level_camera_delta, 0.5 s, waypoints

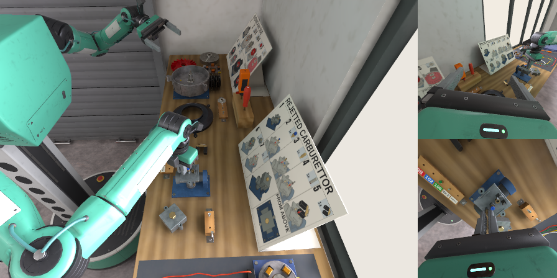R -93 636 421, 0 100 -1, 87 -1 -50, 6. L -166 403 891, 77 23 -60, -64 22 -74, 110. Base. Camera 764, 0 75 66, 100 0 0

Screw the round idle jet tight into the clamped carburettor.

R497500502501556500494 L500500500500500500500 B500500500
